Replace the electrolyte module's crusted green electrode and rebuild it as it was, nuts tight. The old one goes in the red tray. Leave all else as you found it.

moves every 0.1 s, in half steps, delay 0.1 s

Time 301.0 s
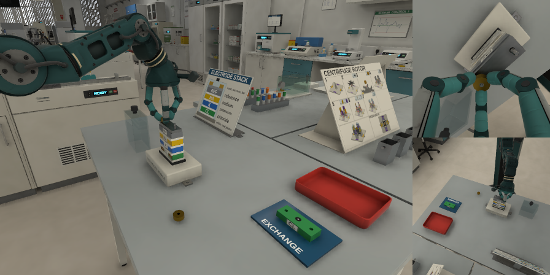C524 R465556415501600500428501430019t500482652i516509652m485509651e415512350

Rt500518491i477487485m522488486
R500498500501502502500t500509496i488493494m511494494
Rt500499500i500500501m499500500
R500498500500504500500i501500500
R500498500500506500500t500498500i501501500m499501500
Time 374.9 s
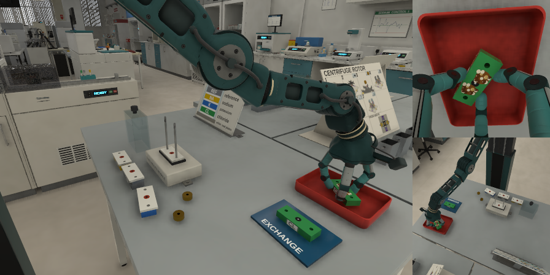C524 R579590373501600501400501497040t500468652i524514651m477513651e501510356

Ri498491498m502491498
Ri498491498m502491498
Ri498491498m502491498
Rt500509497i498495499m502495499
R500500500500502500500t500502500i500499500m500499500
Rt500499500i501500500m499500500
Rt500499500i501501500m499501500
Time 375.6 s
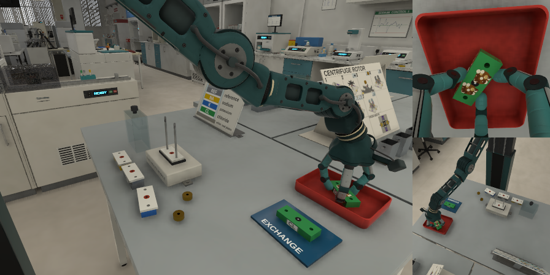C524 R580590373501600501400501497041t500467653i524514651m477513651e502509356

Rt500499500i502501500m498501500
R500498500t500499499i503502500m497502500
R500492500t500494499i508505500m491505500
R500478500t500493500i509505501m490506501
R498460501t500496500
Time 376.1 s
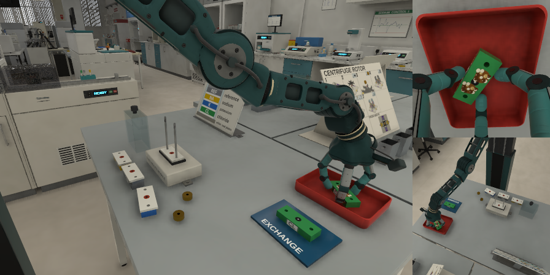C524 R580589373501600501400501497050t500463652i528516651m473516651e501510356

R495438497499502502500
R485432490499506502500
R469448477501516502500i501501500
R451474464501526502500
R438494455499534502500
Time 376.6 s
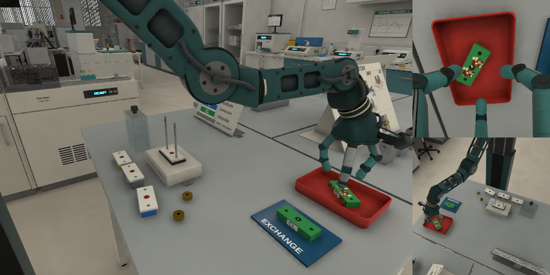C524 R576576371501600500400500503064t500459652i534520652m465520652e495517354

R433504450498536501500
R430508448498538501500
R430506448501538502500
R433506450501538502500
R436508453499536502500
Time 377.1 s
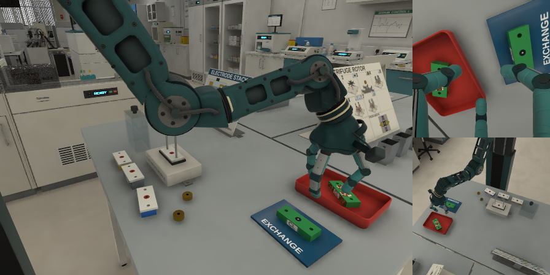C524 R559576358501600500406500534064t500459652i535520652m465520652e479528349

R445512459499530502500
R461518469499522502500
R479526483498512501500
R492530494
R498520499
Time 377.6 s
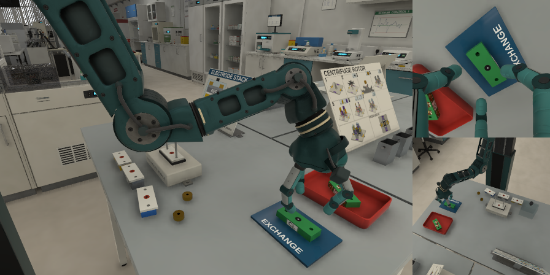C524 R547579349500600500417500555064t500459652i535520652m465520652e469533345

R500506500500500500500
hold
hold
R498502501500496500500
R498506501500492500500
R498510501501488502500
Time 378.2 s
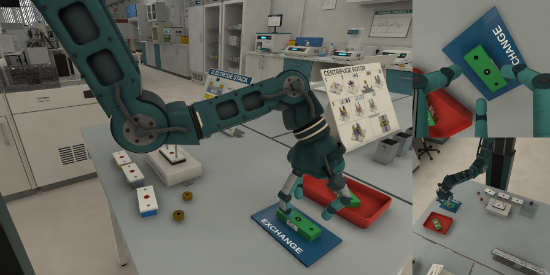C524 R547582349500600500416500554064t500459652i535520652m465520652e468534345

R498514501501486502500
R498522501500490500500
R498530501
R500528500
R500522500
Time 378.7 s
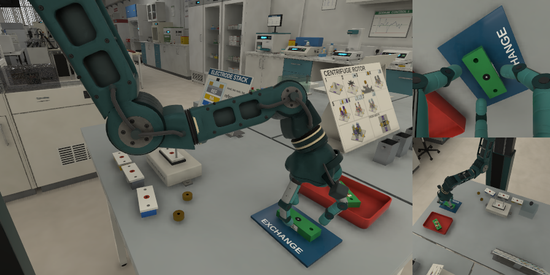C524 R546587349500600500412500547064t500459652i535520652m465520652e466534344

R500512500
hold
hold
hold
R501500498t500505500i496498500m505497500
R501500498500498500500t500511500i491495500m509495500
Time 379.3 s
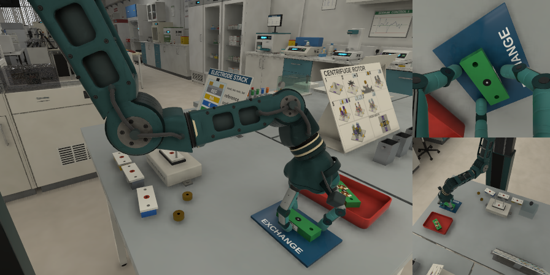C524 R546590349500600500412500547064t500459652i535520652m465520652e466534344

Rt500502500i497498500m503498500
Rt500505499i492495498m508496498
Rt500503500i501500500m503498500
Rt500503500i497498500m503498500
Rt500505499i492496498m507496498
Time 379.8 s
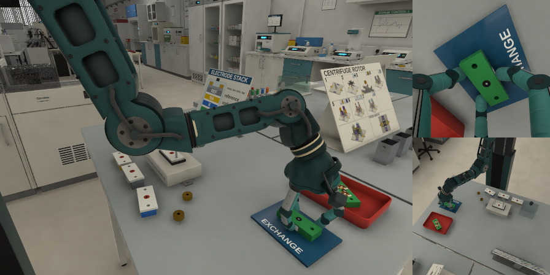C524 R546590349500600500411500546047t500467652i528516652m473515652e466534344

Rt500509497i487492495m512493495
hold
hold
R500496500
R500492500
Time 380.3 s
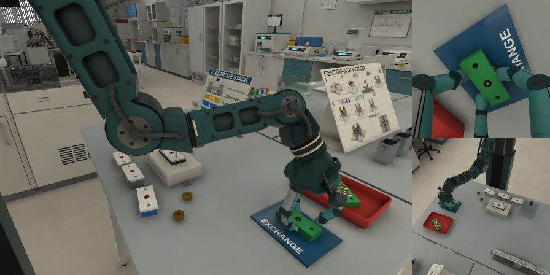C524 R546590349500600500411500546041t500472651i528516652m478513650e466534344

R500480500
R500470500
R500464500
R500468500
R500480500
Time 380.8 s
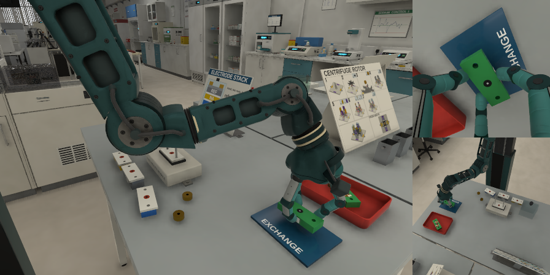C524 R546583349500600500411500546041t500472651i528516652m478513650e466534344

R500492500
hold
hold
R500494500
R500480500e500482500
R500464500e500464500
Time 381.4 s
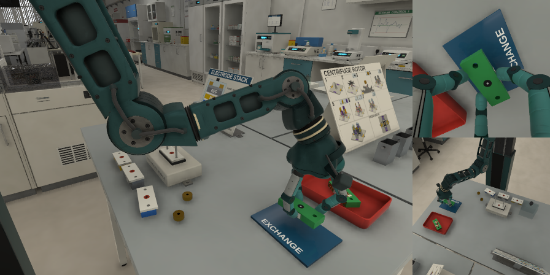C524 R546581349500600500411500546041t500472651i528516652m478513650e467534344

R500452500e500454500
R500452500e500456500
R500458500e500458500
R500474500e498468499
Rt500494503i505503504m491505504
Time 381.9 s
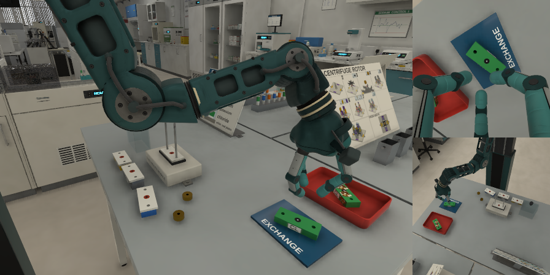C524 R546569349500600500411500546025t500476649i518511648m484509648e467524344

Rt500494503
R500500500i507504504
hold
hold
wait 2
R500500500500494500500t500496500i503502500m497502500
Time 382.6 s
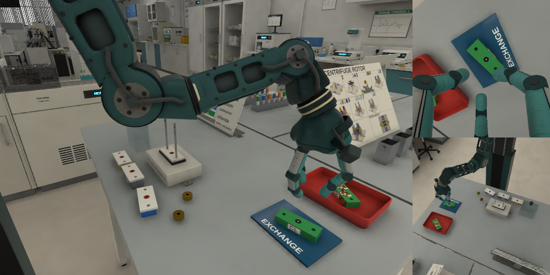C524 R546569349500600500411500546041t500471652i525514653m475515652e467522344

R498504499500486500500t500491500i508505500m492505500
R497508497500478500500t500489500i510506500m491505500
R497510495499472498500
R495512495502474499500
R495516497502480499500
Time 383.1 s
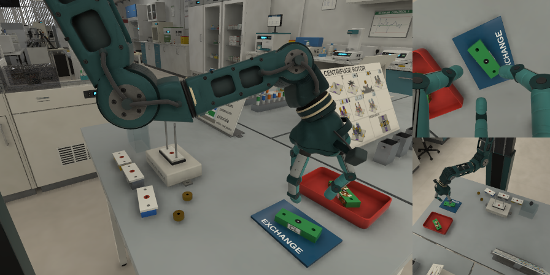C524 R546571348500600499406500533062t500460652i534520653m466519652e465523343

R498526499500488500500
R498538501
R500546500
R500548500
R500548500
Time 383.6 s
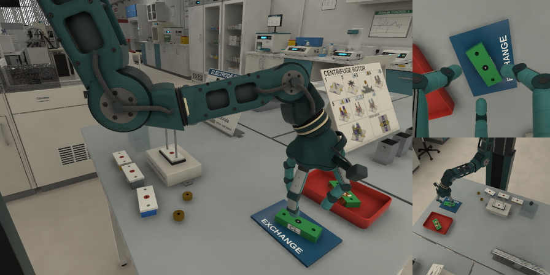C524 R545578348500600500403500523065t500459652i536521653m465520652e463523342

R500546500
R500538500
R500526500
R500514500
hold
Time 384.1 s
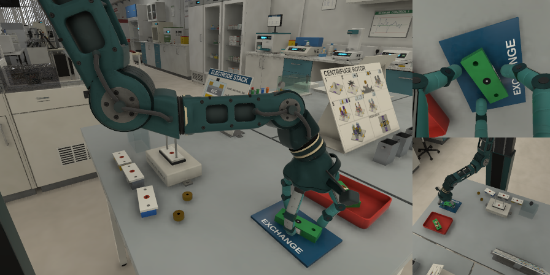C524 R545589348500600500403500524065t500459652i536521653m465520652e463523342

hold
hold
Rt500505500i495497500m504497500
Rt500511500i490494500m509495500
Rt500501500i497499499m502499500
Rt500506498i492495497m508495498
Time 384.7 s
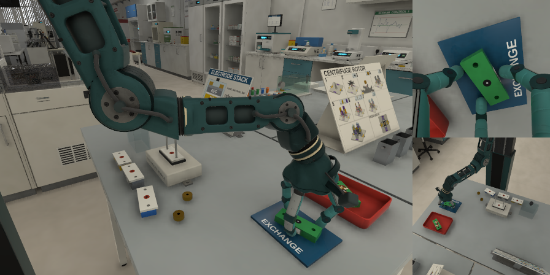C524 R545590348500600500403500524055t500464652i531518653m469518652e463523342

Rt500504500i499500500m503498500
Rt500504501i501501501
Rt500503501m498501501
Rt500502499i495497499m504498499
Rt500509497i487492496m512493496
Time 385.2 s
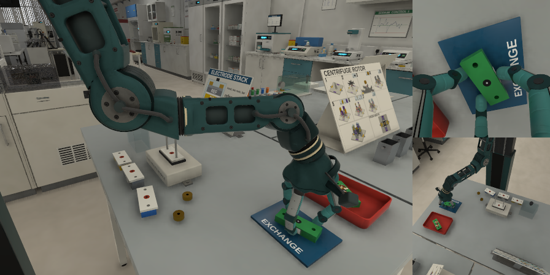C524 R545590348500600500403500524048t500469653i530517653m473516652e463523342

Rt500513495i481489493m518490493
R501498502
R501494502
R500480500t500506498i483490493m509495496
R500468500t500505498i484491494m508495497
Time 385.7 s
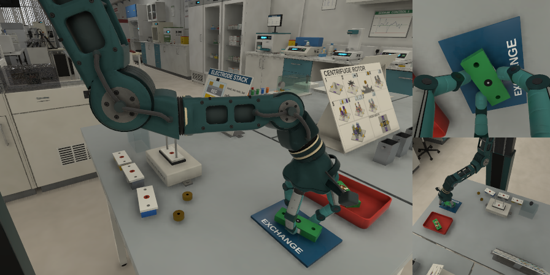C524 R545589348500600500403500524037t500475650i529517653m480512650e463523343

R500464500500498500500t500504499i485491495m507496498
R500468500t500503499i486492495m506496498
R500480500
R500492500t500502499i488493496m504497498
Rt500501499i489494496m503498498
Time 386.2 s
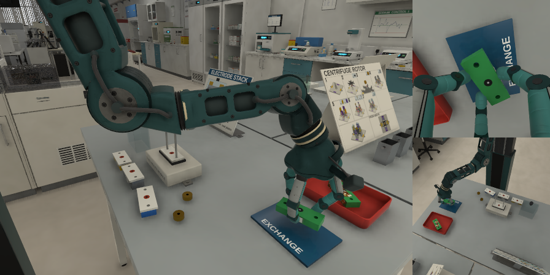C524 R545582348500600500403500523038t500475651i529517653m479512651e463523342

Rt500501500i490494497m503498499
Rt500502499i488493496m504497498 B499500500
Rt500506498i484491494m508495496 B493500500
Rt500505498 B481500500
Rm508496497 B466500500
Ri485491494 B453500500
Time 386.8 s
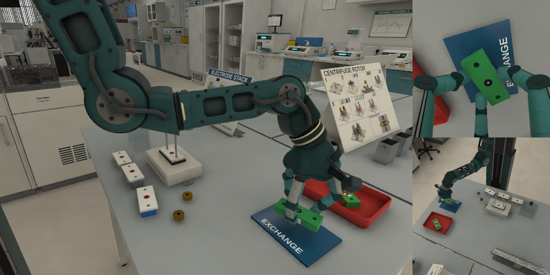C524 R543582347499600500403500523038t500475650i529517653m480512650e460523341

B444500500
B439500500
B437500501
Rm507496497 B438500501
B443500500
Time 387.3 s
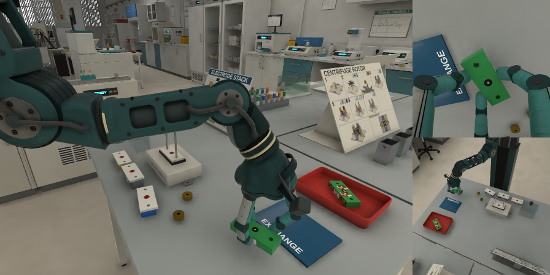C524 R517581332500600500403500523038t500475650i529517653m480512650e435523327

B451500500
B463500500
B477500500
B490500500
hold
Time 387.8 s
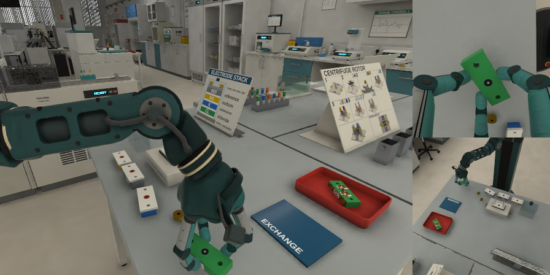C524 R496581321500600500403500523038t500475650i529517653m480512650e414523316

hold
hold
hold
hold
hold
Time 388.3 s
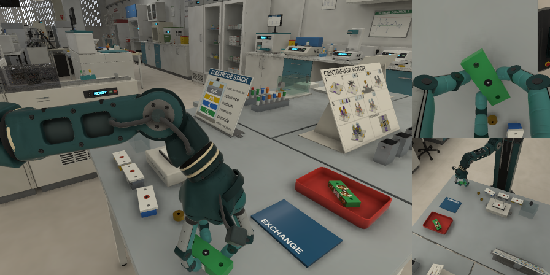C524 R497582322500600500403500523038t500475650i529517653m480512650e414523316

hold
hold
hold
R500496500
R498478501
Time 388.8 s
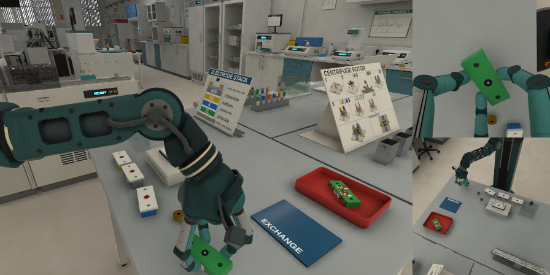C524 R497582322500600500403500523038t500475650i529517653m480512650e414523316

R497458505
R493436521500502500500
R490422540
R482428565501506502500
R476446587499508502500
